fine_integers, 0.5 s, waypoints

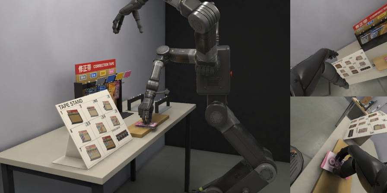R 362 51 47, 0 0 -100, 16 99 0, 29, tips 15 23 125, 24 68 125, 6 66 126, -10 40 66, -22 39 59. L 370 366 567, 0 0 -100, -100 0 0, 96, tips 15 12 123, 21 -106 124, 4 -106 125, -13 -107 122, -28 -104 102. Base. Camera -78 1749 542, 26 -95 -19, -97 -26 -1
36245,5060,4729,-2470,-31317,38,2895,1487,2296,12474,2398,6798,12534,600,6583,12573,-977,4022,6584,-2155,3946,5919,36990,36558,56681,22192,-22176,25,9600,1501,1197,12309,2111,-10565,12424,400,-10618,12530,-1256,-10691,12154,-2816,-10436,10223,0,0,0

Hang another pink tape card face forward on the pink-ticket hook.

36342,5020,6709,-2664,-31313,32,1194,1642,4141,11943,2273,6110,12318,605,5911,12199,-973,4017,6081,-2055,3946,5619,36962,36504,56716,22205,-22192,20,9600,1500,1197,12309,2111,-10565,12424,400,-10618,12530,-1257,-10691,12154,-2817,-10436,10223,-36,22,-8
